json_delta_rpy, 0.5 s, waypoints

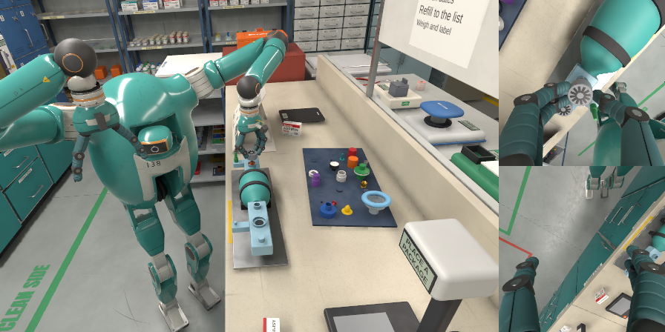R 384 -214 325, 0 0 -100, 0 100 0, 126, tips 0 -75 146, 12 74 147, -12 74 147. L 319 245 140, -1 0 -100, -4 -100 0, 29, tips 0 23 145, 12 -24 146, -12 -23 147. Base. Camera 1068 -334 694, -67 51 -54, 63 78 -5

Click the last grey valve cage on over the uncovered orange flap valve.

{"right": {"position": {"x": 0.2, "y": 0.2, "z": -0.7}, "rotation": {"roll": 0.2, "pitch": -0.1, "yaw": 0.0}}, "left": {"position": {"x": -1.3, "y": -0.8, "z": -4.6}, "rotation": {"roll": -0.1, "pitch": 0.1, "yaw": 0.1}, "grip": 0.12, "thumb": {"thumb_x": 0.0, "thumb_y": -14.8, "thumb_z": -5.1}, "index": {"index_x": 0.0, "index_y": 11.7, "index_z": -3.1}, "middle": {"middle_x": 0.0, "middle_y": 12.7, "middle_z": -3.3}}, "base": {"forward": -0.6, "left": 0.4, "turn_left": 0.0}}
